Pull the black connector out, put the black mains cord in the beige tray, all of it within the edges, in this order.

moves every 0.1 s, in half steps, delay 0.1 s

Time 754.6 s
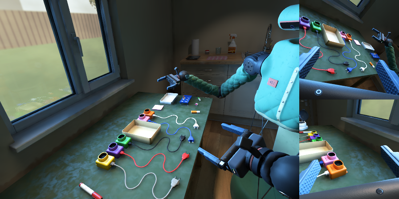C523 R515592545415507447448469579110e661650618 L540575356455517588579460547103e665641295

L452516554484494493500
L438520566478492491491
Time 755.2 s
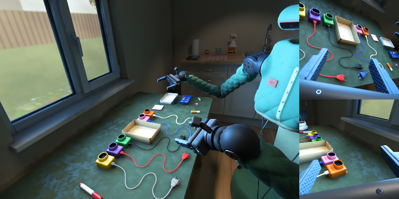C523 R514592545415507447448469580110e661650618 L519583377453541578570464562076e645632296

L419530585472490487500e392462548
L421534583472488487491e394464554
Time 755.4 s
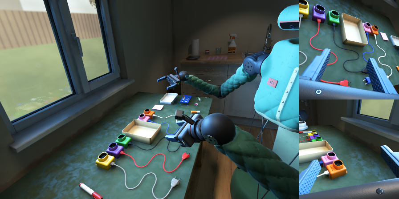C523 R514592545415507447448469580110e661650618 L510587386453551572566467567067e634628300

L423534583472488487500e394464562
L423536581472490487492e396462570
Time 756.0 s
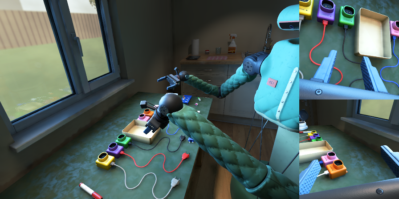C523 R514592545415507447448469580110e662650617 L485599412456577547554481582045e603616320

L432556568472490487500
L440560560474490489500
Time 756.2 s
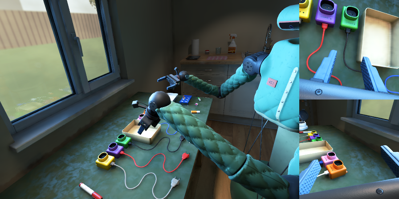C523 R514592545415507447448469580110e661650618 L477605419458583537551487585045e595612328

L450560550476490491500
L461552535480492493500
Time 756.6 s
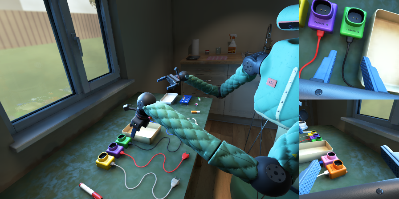C523 R514592545415507447448469580110e661650617 L468616428462590522545497589045e584607343

L494514504
hold
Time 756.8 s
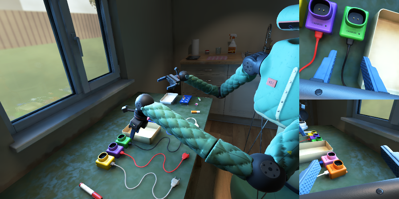C523 R515592545415507447448469580110e661650617 L465620430464591518543500590045e582606346

hold
hold
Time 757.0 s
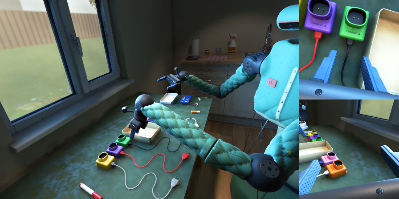C523 R515592545415507447448469580110e661650617 L465621430463591518543500590045e582606346

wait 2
L504494498
hold
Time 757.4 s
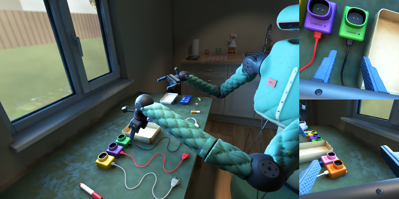C523 R515592545415507447448469580110e662650618 L465621430463591518543500590045e582606347

L504494498
hold
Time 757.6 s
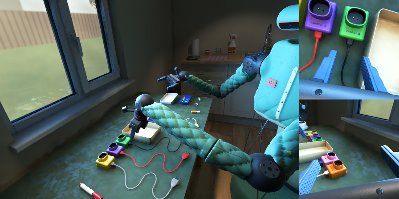C523 R515592545415507447448469579110e661650618 L466620430463591518543500590045e582606346

hold
L500506500
L494522502500500500494
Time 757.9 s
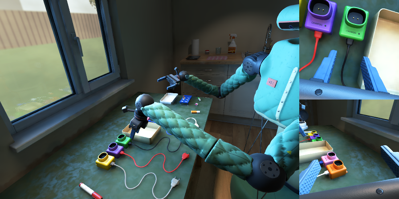C523 R515592545415507447448469579110e661650618 L466620430463591518543500590045e582606346

L486544506
L482560509500500500497
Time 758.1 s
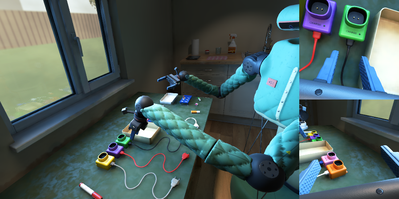C523 R515592545415507447448469579110e661650617 L464624431463591518543500590039e582607347

L480566509e497528536
L480560509e495526538
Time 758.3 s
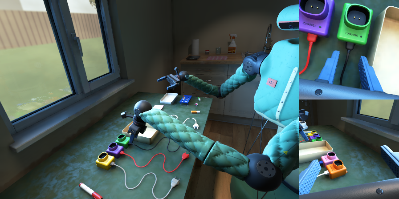C523 R515592545415507447448469580110e661650617 L462631432464592518543500590036e582609349

L484540509
L488526506
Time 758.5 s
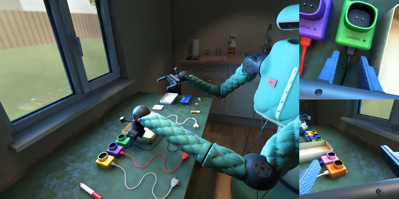C523 R514592545415507447448469580110e661650617 L460636432464592518543500590036e582612352

L492510502
L496502502
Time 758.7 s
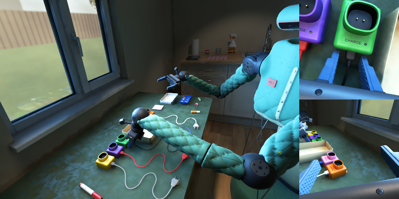C523 R515592545415507447448469580110e661650617 L458640433464592518543500590036e582612354

hold
hold
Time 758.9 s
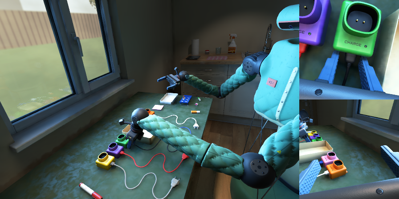C523 R515592545415507447448469580110e661650617 L458640434464591518543500590036e581613354

L502498500500500500464
hold
hold
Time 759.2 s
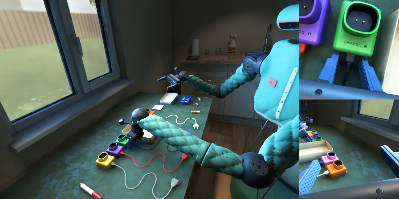C523 R515592545415507447448469580110e661650617 L458640434464592518544500590026e581612354

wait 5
L502496498
L504496496
L508496494
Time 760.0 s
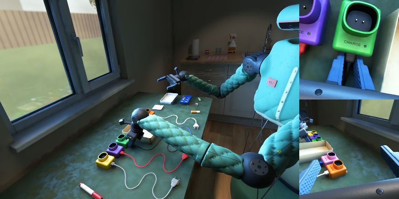C523 R515592545415507447448469580110e661650617 L458640434464592518544500590019e581612354

L514496492
L524496487
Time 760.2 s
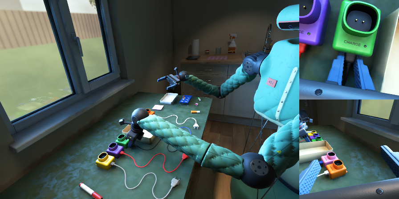C523 R514592545415507447448469580110e661650617 L458640434464591518544500590019e581613354

L535496483
L547496476
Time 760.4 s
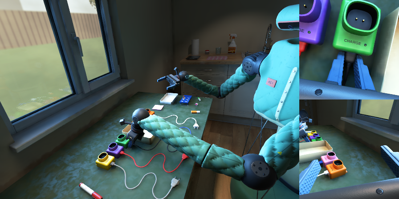C523 R514592545415507447448469580110e661650617 L459640433463591518543500590019e582613353

L551494476
L547482482500502500500
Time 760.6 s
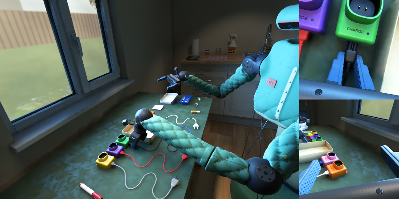C523 R515592545415507447448469579110e661650617 L462640432463591518543500590019e585615348

L546468494500506500500
R500498500 L546444502500508500500
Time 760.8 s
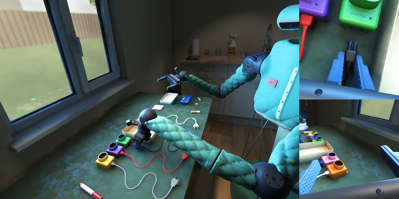C523 R515592545415507447448469579110e662650617 L469638429463591518544500590019e587616344

L548424512500508500500
L549406516500508500500
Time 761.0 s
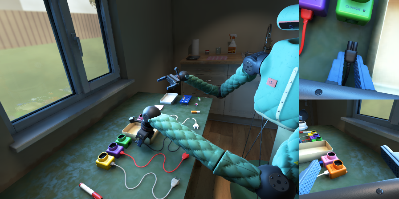C523 R515592545415507447448469580110e662650617 L473634429464591519546500589019e588615341

R504496498 L547402520502510502500e488474498
L547398522502512502500e488476502
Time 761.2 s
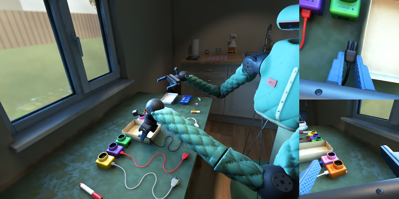C523 R515592545415507447448469580110e661650617 L478625431464591519549501587019e588612339

L547402522502512502500
L547398524502510502500
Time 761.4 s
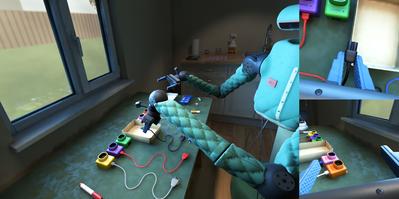C523 R515592545415507447448469579110e661650617 L482617433463591521551500586019e587609338

L547402522502510502500
L549402522502512502500
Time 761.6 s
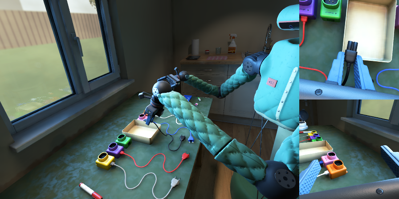C523 R515592545415507447448469579110e661650617 L488604436464590524555501583019e586605338

L547400520502512504500
L547400520502510502500
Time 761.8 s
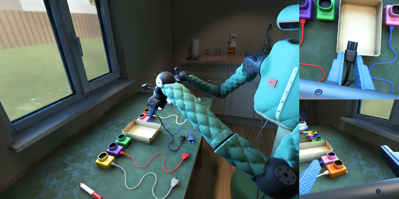C523 R515592545415507447448469580110e662650617 L493594439464590526559501581019e584601338

L547400522504510502500e480464515
L547402522504510502500e481466519
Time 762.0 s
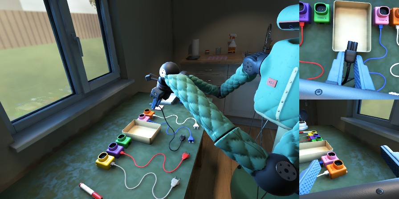C523 R515592545415507447448469579110e662650617 L498583441464589528562501579019e583597338

L549400522502510502500e481460517
L549400522502512502500e480448513
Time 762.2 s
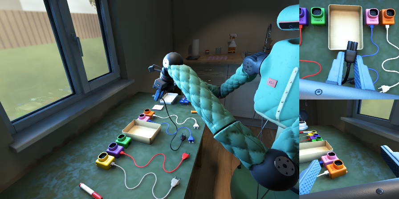C523 R515592545415507447448469580110e661650617 L502574443464588530565500576019e581593339

L549402520502512502500e486422494
L549400520502510502500e488420494
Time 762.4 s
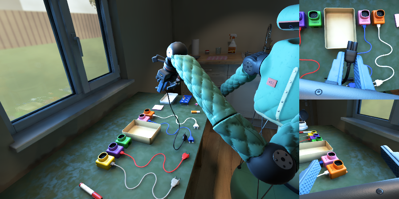C523 R515592545415507447448469580110e661650617 L507563446465588532568500574019e579587340

L549398520502510502500e488428502
L547402522504512502500e492418498
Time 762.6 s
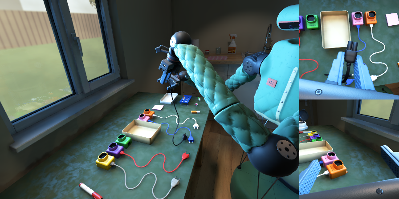C523 R515592545415507447448469579110e661650617 L511556448465587533570501572019e578578338

L547398522504512502500e494414500
Re494496500 L549402520504510502500
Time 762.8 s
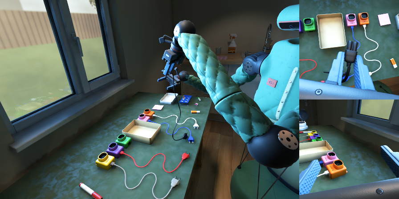C523 R515592545415507447448469580110e661651617 L517543451466587536573500568019e577569338

L549402520502510502500e489442522
L545412518502510502500e500424504
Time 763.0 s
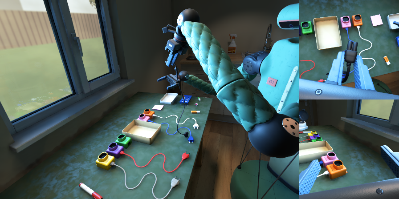C523 R515591545415507447448469579110e662649617 L522533453467586539576500565019e576561339

L539418517502508502500e506422496
L530444509502506502500e502454504
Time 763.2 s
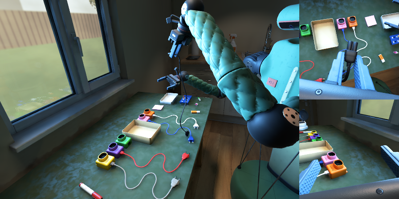C523 R515592545415507447448469580110e661650617 L525526455467586540578500563019e576553339

L518464505
L506482502
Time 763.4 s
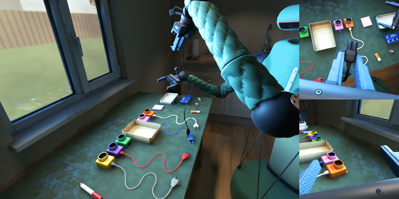C523 R515592545415507447448469580110e661650617 L529517457468585541580501561019e577547339

L504492500
L504498498500502500500
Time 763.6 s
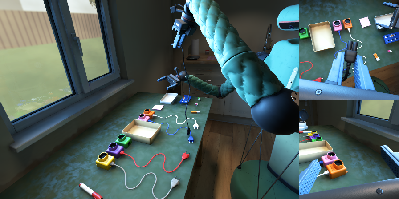C523 R515592545415507447448469580110e661650618 L530515457468585542580501560019e577546340

L504498498
hold
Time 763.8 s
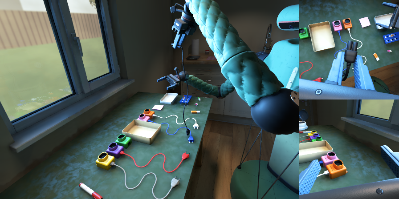C523 R514592545415507447448469579110e661650618 L530515457468585542580500560019e577546340

hold
hold
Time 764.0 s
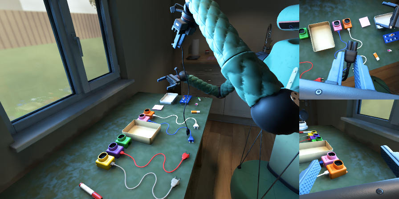C523 R515592545415507447448469579110e661650618 L530515457468585542580500560019e577546340

hold
hold
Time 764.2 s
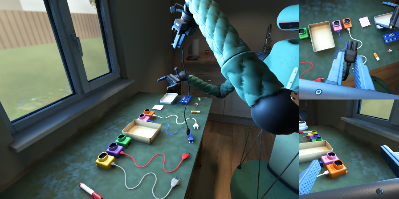C523 R515592545415507447448469580110e661650618 L530515457468585542580500560019e577546340

hold
hold
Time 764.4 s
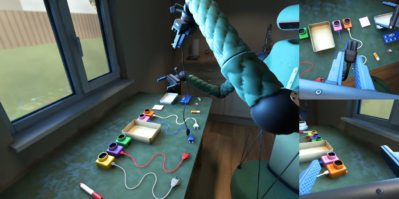C523 R515592545415507447448469580110e661650617 L530515457468585542580500560019e577546340

hold
hold
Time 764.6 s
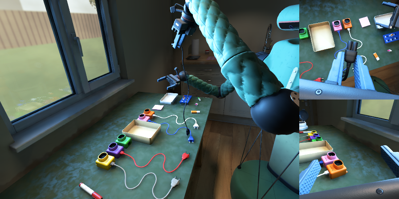C523 R515592545415507447448469580110e661650618 L530515457468585542580500560019e577546340

hold
hold
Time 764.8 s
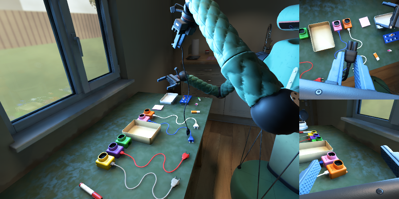C523 R515592545415507447448469580110e661650618 L530515457468585542580500560019e577546340

hold
hold
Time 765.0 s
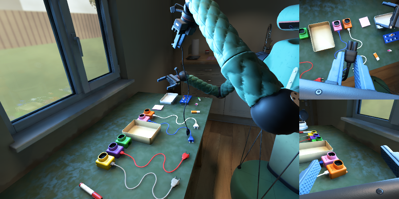C523 R515592545415507447448469580110e661650618 L530515457468585542580500560019e577546340

hold
hold
